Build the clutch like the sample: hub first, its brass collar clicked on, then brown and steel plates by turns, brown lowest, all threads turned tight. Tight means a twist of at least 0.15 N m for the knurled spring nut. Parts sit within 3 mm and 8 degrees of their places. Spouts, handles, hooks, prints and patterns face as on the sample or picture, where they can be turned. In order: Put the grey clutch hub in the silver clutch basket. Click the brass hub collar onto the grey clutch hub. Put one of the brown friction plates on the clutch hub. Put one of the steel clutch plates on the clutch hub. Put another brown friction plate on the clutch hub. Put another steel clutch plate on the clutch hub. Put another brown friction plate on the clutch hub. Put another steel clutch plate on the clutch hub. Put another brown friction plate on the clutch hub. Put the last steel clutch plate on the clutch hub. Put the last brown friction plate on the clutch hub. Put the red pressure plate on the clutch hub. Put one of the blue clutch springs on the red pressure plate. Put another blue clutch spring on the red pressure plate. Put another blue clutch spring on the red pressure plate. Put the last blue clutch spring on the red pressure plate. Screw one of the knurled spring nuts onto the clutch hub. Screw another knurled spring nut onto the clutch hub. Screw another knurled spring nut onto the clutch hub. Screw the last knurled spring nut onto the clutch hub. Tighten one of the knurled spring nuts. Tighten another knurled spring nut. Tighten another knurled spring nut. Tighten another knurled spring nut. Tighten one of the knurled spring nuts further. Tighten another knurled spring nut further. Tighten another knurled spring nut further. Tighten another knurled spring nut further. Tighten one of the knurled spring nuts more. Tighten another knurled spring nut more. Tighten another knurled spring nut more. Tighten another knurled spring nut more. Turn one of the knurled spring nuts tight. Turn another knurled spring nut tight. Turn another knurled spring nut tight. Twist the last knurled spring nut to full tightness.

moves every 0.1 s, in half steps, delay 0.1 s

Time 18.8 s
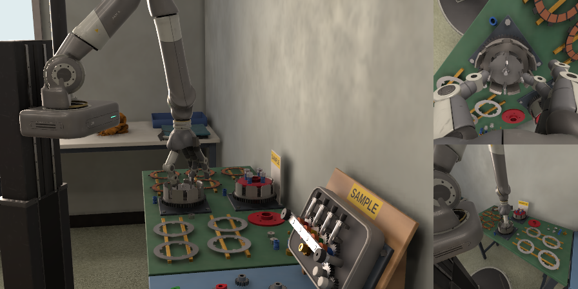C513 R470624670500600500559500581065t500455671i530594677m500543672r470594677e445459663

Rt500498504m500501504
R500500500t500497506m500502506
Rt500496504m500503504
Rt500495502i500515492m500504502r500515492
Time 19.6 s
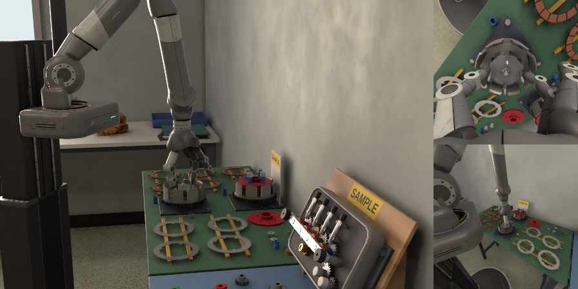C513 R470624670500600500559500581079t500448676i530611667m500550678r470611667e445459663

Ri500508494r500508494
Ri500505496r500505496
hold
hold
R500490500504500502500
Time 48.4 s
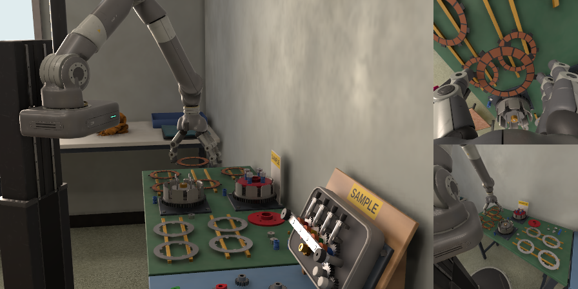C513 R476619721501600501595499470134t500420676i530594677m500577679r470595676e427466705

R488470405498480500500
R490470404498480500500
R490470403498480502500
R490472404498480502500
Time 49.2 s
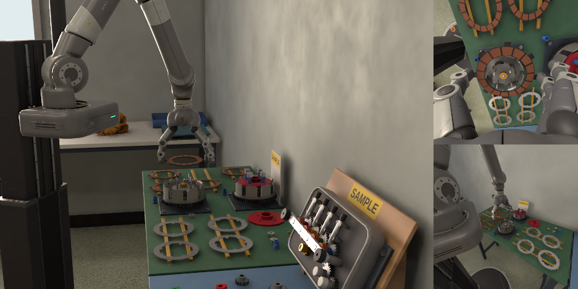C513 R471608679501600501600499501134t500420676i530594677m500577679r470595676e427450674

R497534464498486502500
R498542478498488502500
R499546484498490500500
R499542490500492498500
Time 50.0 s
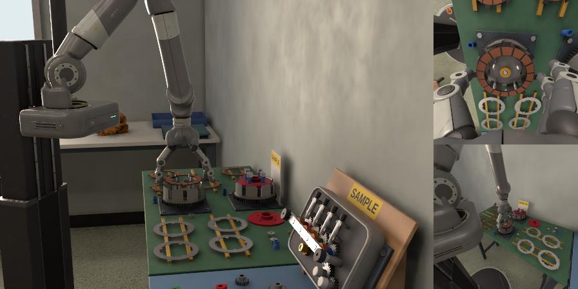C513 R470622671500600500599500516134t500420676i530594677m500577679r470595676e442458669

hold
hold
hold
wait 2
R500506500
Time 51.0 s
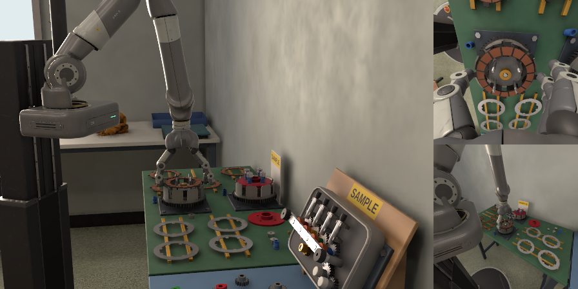C513 R470625671501600499599499516134t500420676i530594677m500577679r470595676e444460670

R500522498
R500522502
R500522502
R500518500
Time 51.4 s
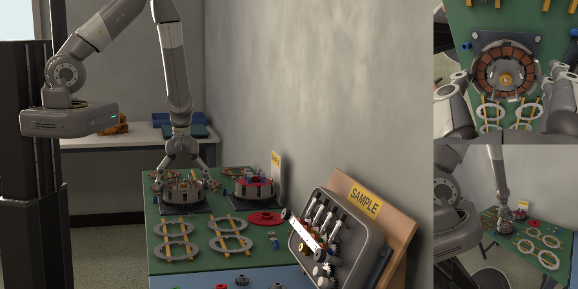C513 R470630671501600499599499516134t500420676i530594677m500577679r470595676e448464670

R500516498
R500512498
R500510500
hold
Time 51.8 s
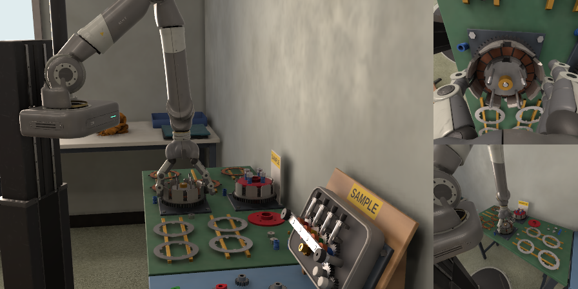C513 R470634671501600499599499516134t500420676i530594677m500577679r470595676e451467670

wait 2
Rt500503501m500495501
Rt500501500m500500501
Rt500499500m500502500
Rt500497500m500503500
Rt500496501m500503500
Ri500502499m500503500r500502499
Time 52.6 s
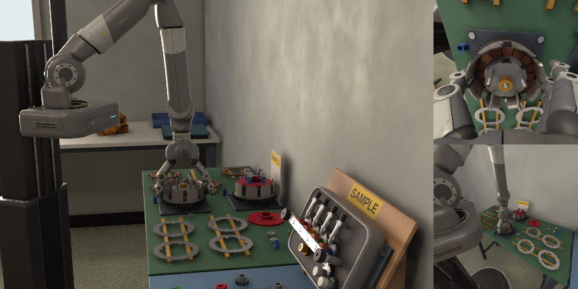C513 R470634671501600499599499516141t500417676i530594677m500581679r470595676e452467670

Rt500498500i500516492m500503500r500514493
Rt500498500i500520489m500503500r500517491
Ri500516490r500520488
Rt500498500i500511492r500516488
Ri500511491r500512491
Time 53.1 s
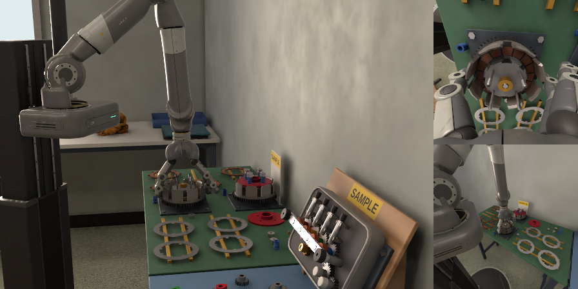C513 R470634671501600499599499516147t500414676i530612667m500585679r470612667e452467670

Ri500509492r500507494
Ri500506495
R498494500500500498500r500501499
R498484498502500496500i500501499
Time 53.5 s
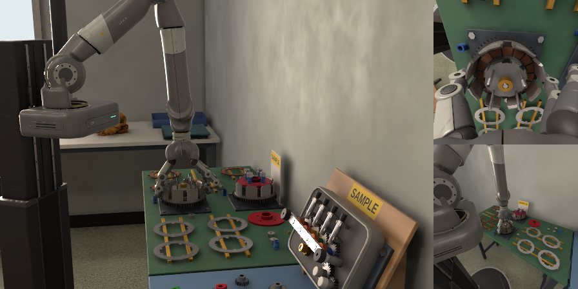C513 R470634671501600499599499516149t500413676i530623658m500585679r470623658e452467670

R498470498504500496500
R500456500
R500450498
R500450498500502502500
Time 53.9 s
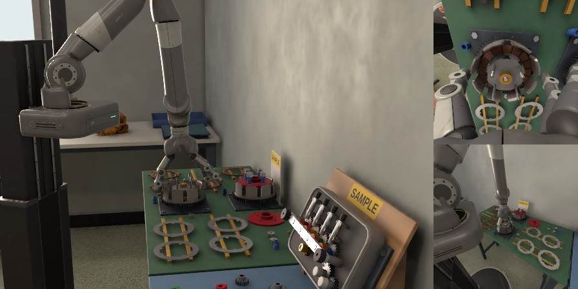C513 R470628671504600501599496516149t500413676i530624657m500585679r470624657e447462667

R500456494500510502500t500508500m500493500
R499466484500522500500t500511500m500489500
R496478476500528500500t500510499m500490499
R495488468500530500500t500507499m500490499
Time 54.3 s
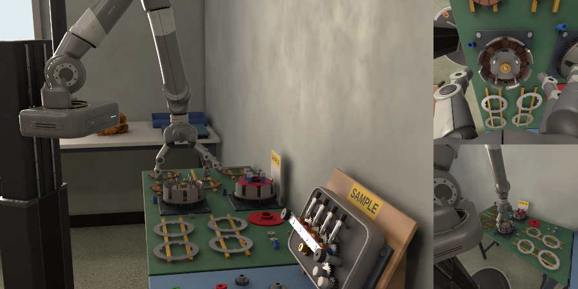C513 R470618669504600501600496507135t500420677i530624657m500578679r470624657e438454666

R497498464500532500500t500505499m500490499
R497504462500530502500t500505500m500488500
R497508462500528502500t500507500m500487500
R497508464498528500500t500508500m500487500
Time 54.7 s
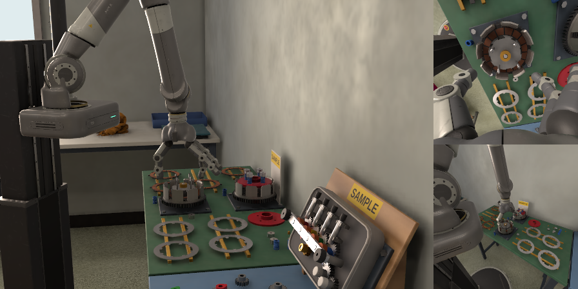C513 R469617661503600500599497483114t500427676i530624657m500565678r470624657e437453663

R495506464498528500500t500509500m500488500
R495506464500528500500t500509500m500488497
R497508462500528500500t500509500m500488492
R497508462500526500500t500509500m500487486
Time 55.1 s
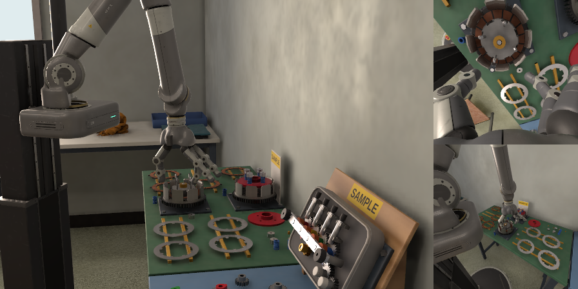C513 R468618653503600499592497462090t500436676i530624657m500549677r470624657e439454660

R495506464500526500500t500510500m500488486
R495506464500528500500t500510500m500489491
R495508462500528500500t500511495m500490496
R497508462500528500500t500512489m500492498
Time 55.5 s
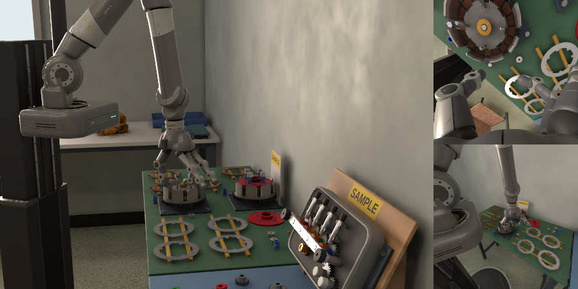C513 R467620645503600498582497443062t500447676i530624657m500532661r470624657e442455654

R497508464498528500500t500512485
R495508466498530500500t500513486m500497500
R495512466500530500500t500510491
R497518466500532498500t500507496
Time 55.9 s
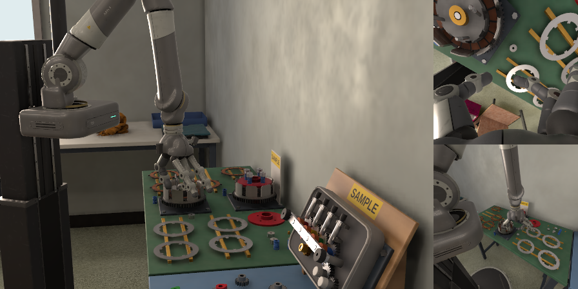C513 R466622637502600497567497426038t500463662i530624657m500525660r470624657e444457650

R498520470500530498500t500505500
R496518478500528500500t500505501
R499518482500526500500
R499520484500522500500
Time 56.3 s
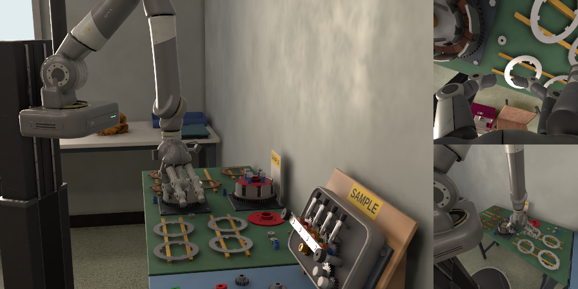C513 R466626631502600497551497414030t500470657i530624657m500524660r470624657e447460643

R499522486500520500500
R499520488500522500500
R499522490500522500500
R499522492500520500500
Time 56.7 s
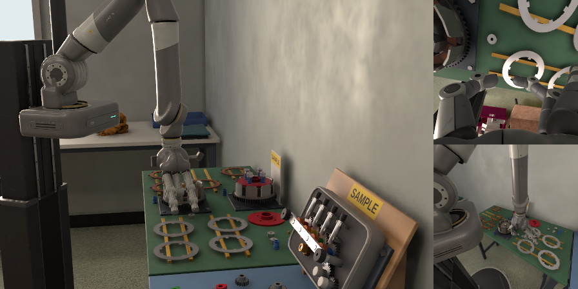C513 R465631627501600497532497405027t500473658i530624657m500524660r470624657e451464639

R498524494500518500500
R500522494500518500500
R500522496500518500500
R500518496500516498500
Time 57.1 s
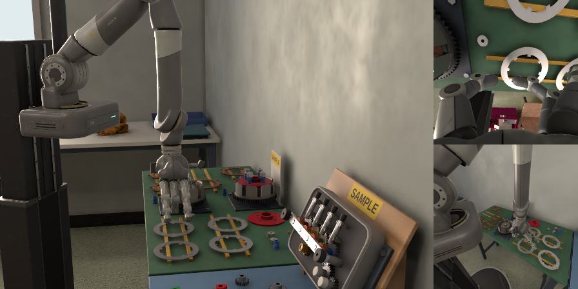C513 R465636626500600497518497402027t500474658i530624657m500524660r470624657e455469634

R500512498500510500500
R500504498
hold
hold
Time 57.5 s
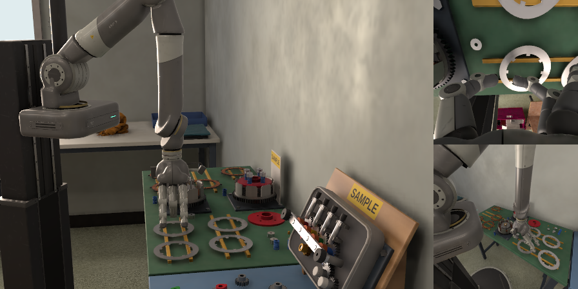C513 R465639625500600497509497400027t500474658i530624657m500524660r470624657e456471631

hold
R500500500
hold
hold
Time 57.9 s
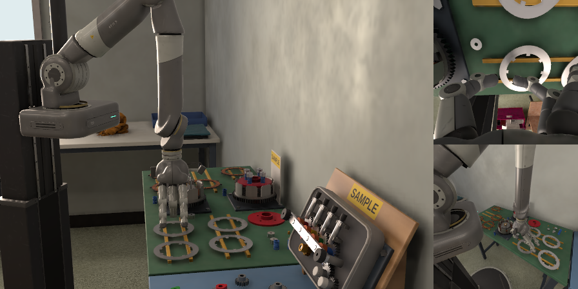C513 R465639625500600497510497401027t500474658i530624657m500524660r470624657e456471631

hold
R500506502
R500512502
R500516502
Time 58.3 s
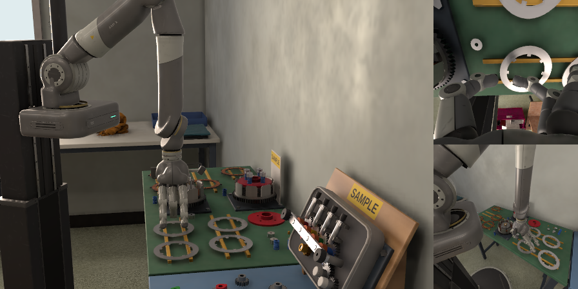C513 R465640626500600497510497401027t500474658i530624657m500524660r470624657e457472631

R500520502
R500520500
R498520500
R500516500
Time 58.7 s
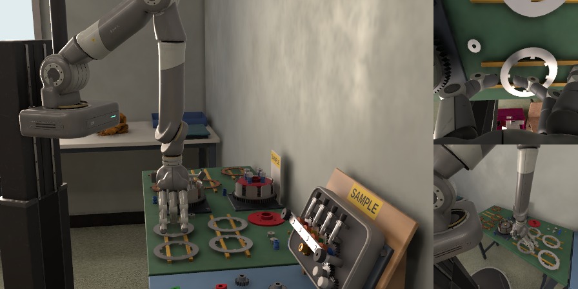C513 R465644626500600497510497401027t500474658i530624657m500524660r470624657e459476627

R500512500e502514476
R500506500e498508480
Re497502490
R500500500
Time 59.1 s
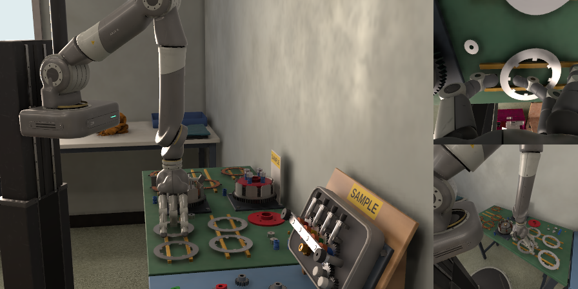C513 R465647626500600497510497401027t500474658i530624657m500524660r470624657e460479623

hold
Rt500503500m500496500
Rm500495500
Rt500504500m500495500
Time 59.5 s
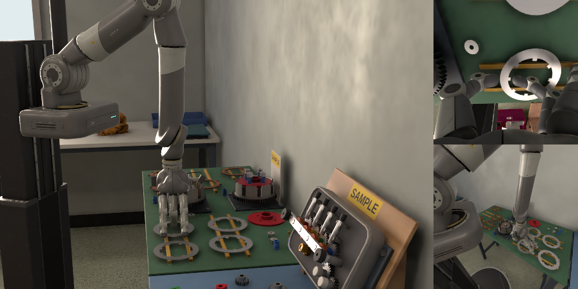C513 R465647626500600497510497401024t500475658i530624657m500522660r470624657e459479623

Rt500504500m500495500
Rt500504500m500495500
Rt500504500m500495500
Rt500500499m500498499
Rt500501498i500496503m500495497r500496503
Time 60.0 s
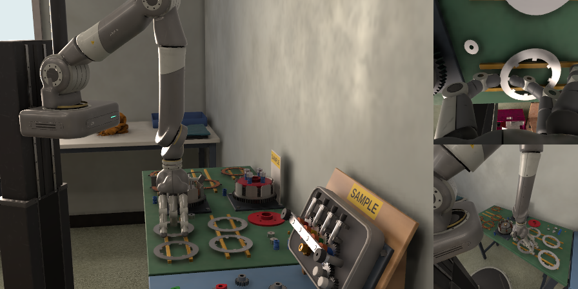C513 R465646626500600497510497401015t500478659i530624657m500517661r470624657e459479623

Ri500494505r500493506
Rt500503499i500494505m500494498r500493506
Ri500495504m500495499r500494505
Ri500494504m500496499r500494504
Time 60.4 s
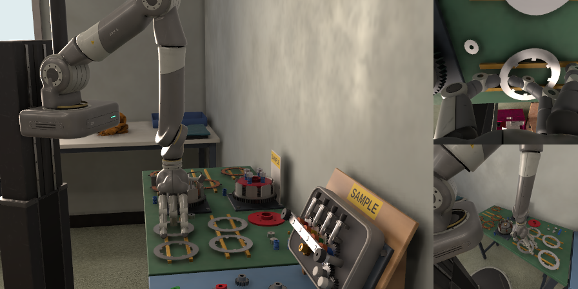C513 R465646626500600497510497401013t500478658i530619662m500515659r470618662e459479623

Rt500503499i500495504
Ri500496503r500496503
R500498500500498500500
R500492502
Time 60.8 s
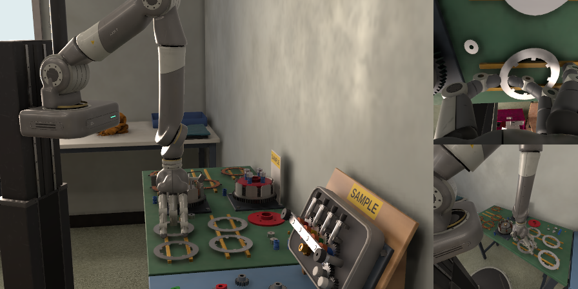C513 R465646626500600496510496401012t500479657i530615664m500514660r470615664e459478623

R500488502t500503499i500497502m500496498
R498486500m500495498
R498482500
R500478500m500494497
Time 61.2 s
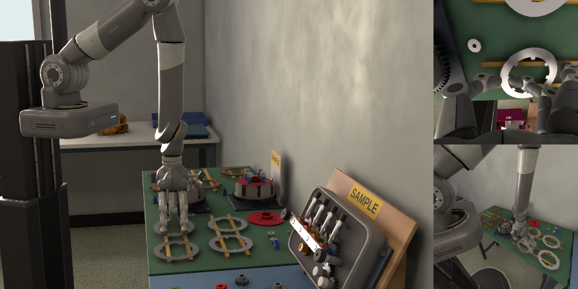C513 R465644626500600496510496401011t500480657i530612666m500515661r470613666e458476625

R500464502
R500448504
R501428508e459438588
R501412514500498500500e442432593
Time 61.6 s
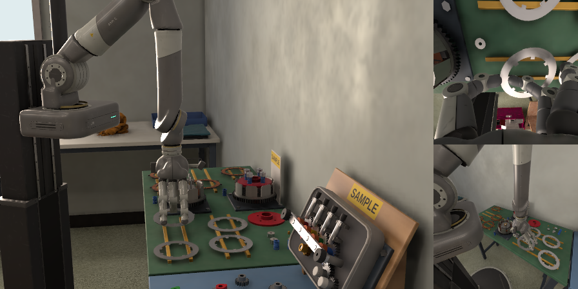C513 R465634627501600497510497401011t500480657i530612666m500515661r470613667e454468635

R500406522e427430592
R501410534e423440583
R501436560
R505464584498498502500
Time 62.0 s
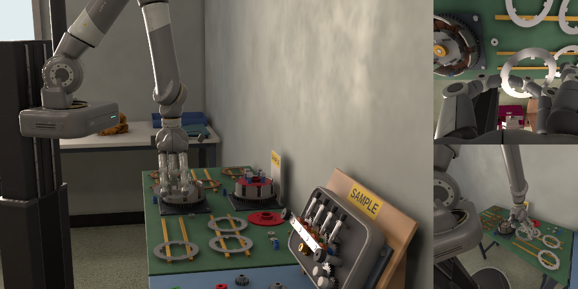C513 R466614633501600497511497401011t500480657i530612666m500515661r470613667e439453653

R508484600
R509496604500498500500
R506500602t500502500m500493495
R504502600500498500500
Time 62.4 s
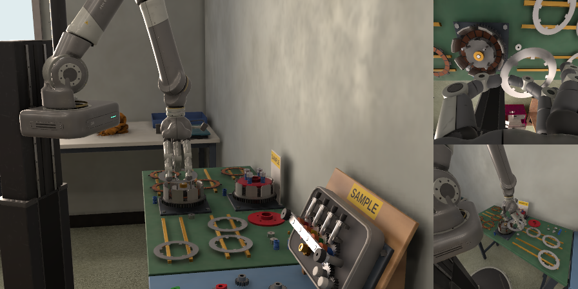C513 R467611655501600496512496401011t500480657i530612666m500515661r470613667e431451670

R506506596
R505512588502498500500
R506522568502498500500
R504530546
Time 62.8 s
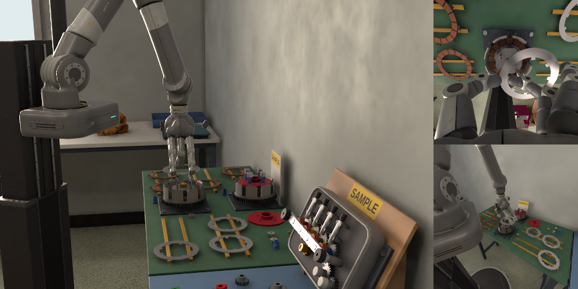C513 R468613675501600496514496401011t500480658i530612666m500514660r470613667e427453684

R503538532500498500500
R500540524
R501534514
R500524506
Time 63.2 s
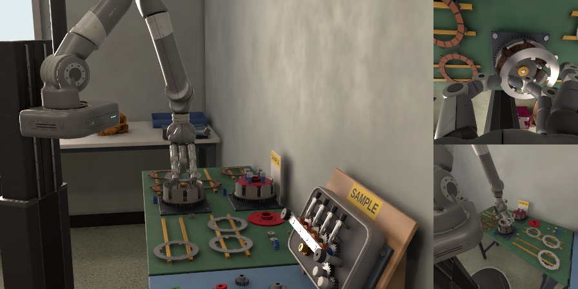C513 R469621682500600496514496401011t500480658i530612666m500514660r470613667e432460690

hold
hold
hold
R500500500
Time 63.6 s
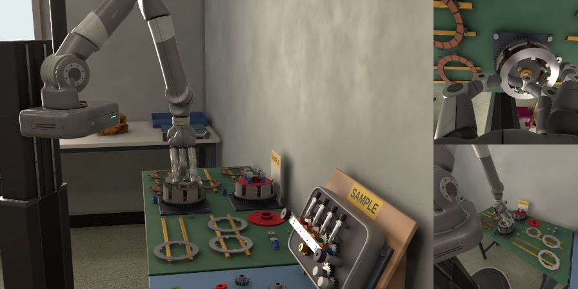C513 R469624682500600496514496401011t500480658i530612666m500514660r470613667e434462690

hold
hold
hold
R500506500
R500512502500502498500
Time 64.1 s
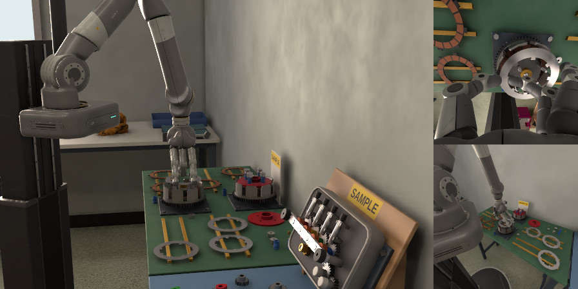C513 R469624682501600496514496401011t500480658i530612666m500514660r470613667e435462690

R500516502
R500514500500502500500
R500512500
R500510500
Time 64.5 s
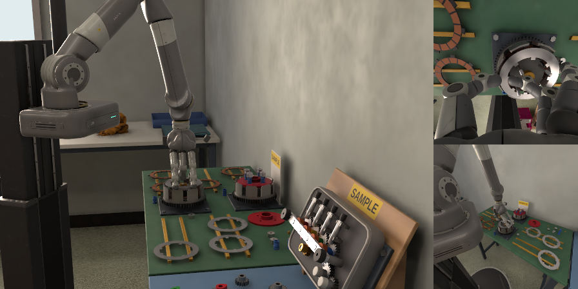C513 R469627683501600496513496401011t500480658i530612666m500514660r470613667e437464690

R500506500
hold
hold
Rt500502500m500495497
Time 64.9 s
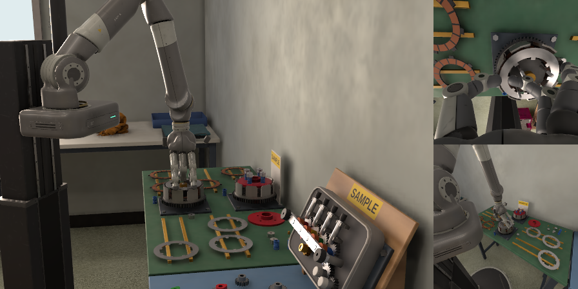C513 R469628683501600495513495401011t500480658i530613666m500514660r470614666e438465691

Rt500501500m500498499r500499500
Rt500499500i500500501m500501500r500501500
Rt500497500i500499500m500502500r500500501
Rt500496500i500500499m500504499r500499501
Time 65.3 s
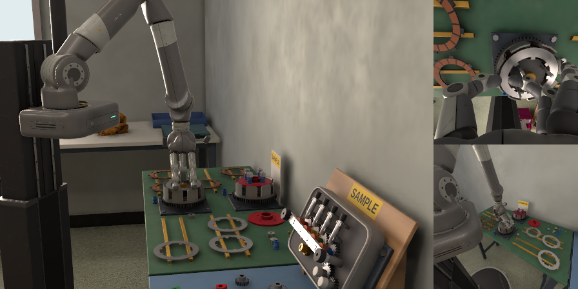C513 R469628683501600495513495401012t500480657i530614666m500515661r470615665e438465691

R500502500t500494500i500501499m500504499
Ri500499501m500503499r500498501
Rt500496501m500503500r500498501
Rt500497501m500501500r500499500
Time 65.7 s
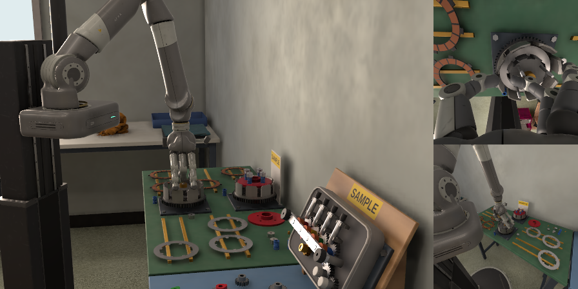C513 R469628683501600495513495401021t500475657i530615665m500520660r470615665e438465691

Rt500497501i500497502r500498501
Rt500497501
Rr500497502
Ri500497502
R500500500r500497503
R500492500t500499502i500497502r500496503
R500480500504500502500i500497502r500497503
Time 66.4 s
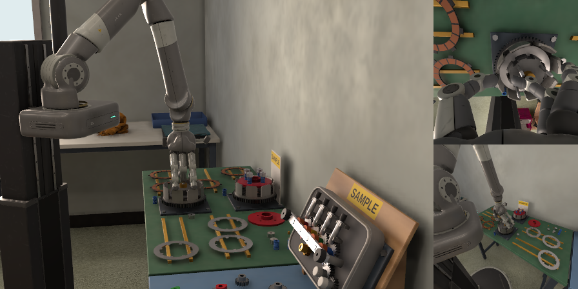C513 R469628682501600496513495401024t500473657i530614665m500521660r470615665e438465691

R500464500506500501500t500503500i500499501r500499501
R500452500506500501500t500499499i500506496m500506500r500506495
R498452504504492502500t500490499i500510493m500514500r500505496
R497458506500484502500t500487506i500510492m500521512
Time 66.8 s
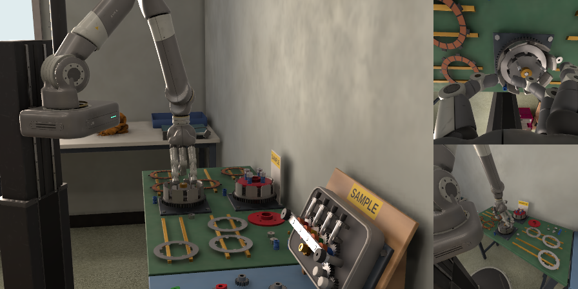C513 R469621683501600499513499401025t500473658i530613666m500522660r470613667e433459687

R497462510500480500500t500480516i500507494m500523517r500506495
R495464514500478500500t500476516m500526514
R494470521500476500500t500473511i500503498m500526507r500505496
R491480531500474500500t500472505m500526502
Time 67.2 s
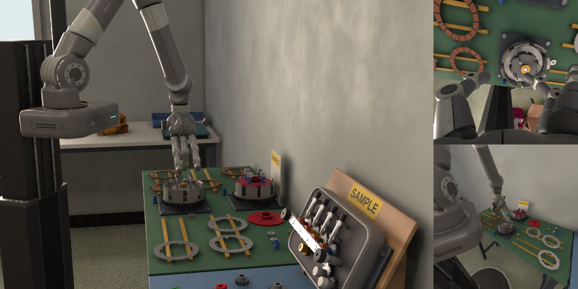C513 R468612685501600500527500404074t500453671i530623658m500550676r470615665e425453686

R489496537498476500500t500474502m500526500r500505496
R489506539498478500500t500477499m500518499r500505496
R487512539500480500500t500486499r500505496
R487514539502480500500r500505495
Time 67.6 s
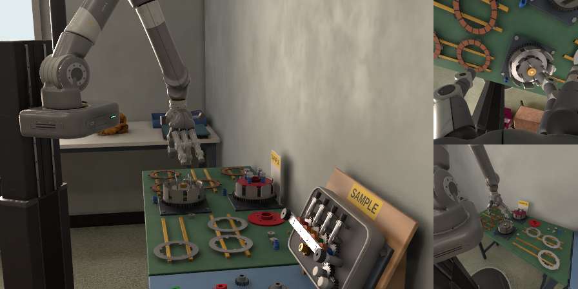C513 R466610693501600499545499411139t500420677i530625657m500582678r470620662e421452688

R489514537500480500500m500501500
R487512537500480502500
R487512539500480500500
R489512537500480500500
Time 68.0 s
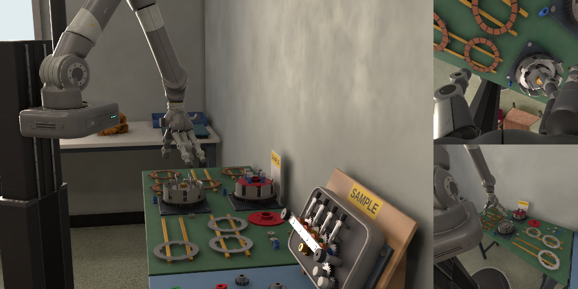C513 R463613701500600499558499419148t500413676i530625657m500585678r470624657e421455692

R487512537502480500500
R489512537502482500500
R489512537500482500500
R487514539500480500500
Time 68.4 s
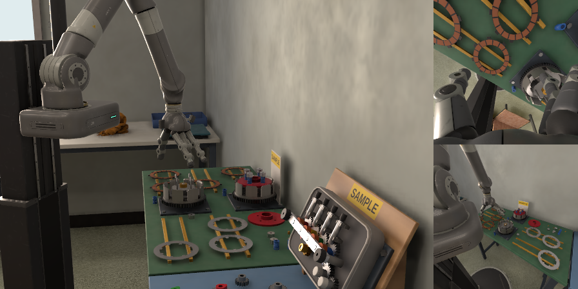C513 R461616710501600499570499429149t500413676i530625657m500585678r470624657e421457696

R487514539500480500500
R489512537500480500500
R489512537502480500500
R489512537502480500500
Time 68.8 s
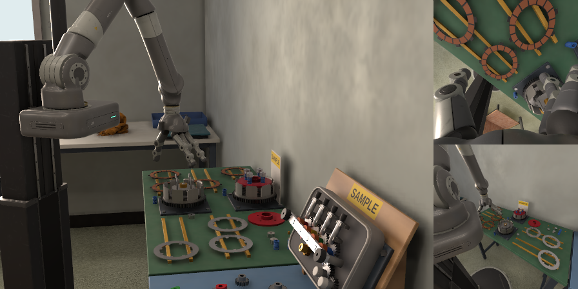C513 R458619718501600499580499440149t500413676i530625657m500585678r470624657e420460701

R487512537500480500500
R487512537500480500500
R487512539500480500500
R487514537500482500500
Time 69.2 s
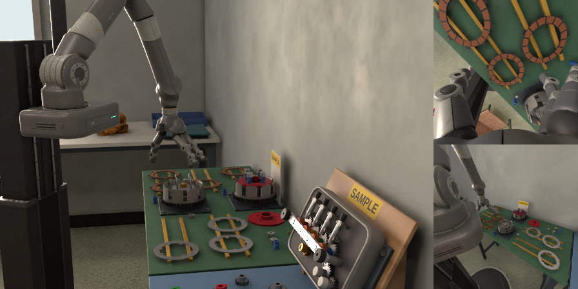C513 R455622727501600499589499454149t500413676i530625657m500585678r470624657e420463705

R489512539502480500500
R489512537502480500500
R489512537500480500500
R487514537500480500500
